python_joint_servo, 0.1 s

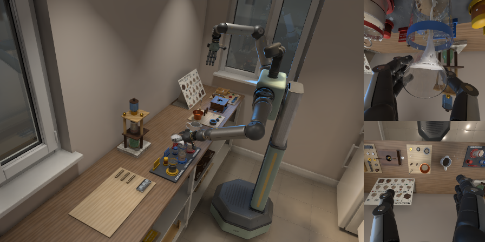R joints 156 12 -142 80 -83 66 40, 525 -193 562, 0 0 -100, 0 100 0, 126, tips 0 -75 145, 23 74 147, 0 74 147, -23 74 147. L joints 91 95 -122 114 -6 0 -15, 543 409 181, 76 -35 -55, 42 91 0, 65, tips 0 43 145, 23 -32 146, 0 -40 147, -23 -32 146. Torso joints 795. Base. Camera 80 1793 1198, 27 -81 -52, -93 -36 9
right.servo_j([2.714, 0.209, -2.471, 1.395, -1.453, 1.150, 0.706])
right.gripper.move(0.126)
right.move_thumb(0.000, -0.075, 0.145)
right.move_index(0.023, 0.074, 0.147)
right.move_middle(0.000, 0.074, 0.147)
right.move_ring(-0.023, 0.074, 0.147)
left.servo_j([1.589, 1.655, -2.131, 1.994, -0.099, 0.006, -0.260])
left.gripper.move(0.065)
left.move_thumb(0.000, 0.043, 0.145)
left.move_index(0.023, -0.032, 0.146)
left.move_middle(0.000, -0.040, 0.147)
left.move_ring(-0.023, -0.032, 0.146)
torso.move(0.795)
base.move(0.000, 0.000, 0.000)

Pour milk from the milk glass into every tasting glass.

right.servo_j([2.714, 0.210, -2.470, 1.396, -1.453, 1.149, 0.706])
left.servo_j([1.584, 1.658, -2.136, 1.994, -0.079, 0.010, -0.266])
left.gripper.move(0.050)
left.move_thumb(0.000, 0.022, 0.141)
left.move_index(0.023, -0.021, 0.144)
left.move_middle(0.000, -0.026, 0.145)
left.move_ring(-0.023, -0.023, 0.145)
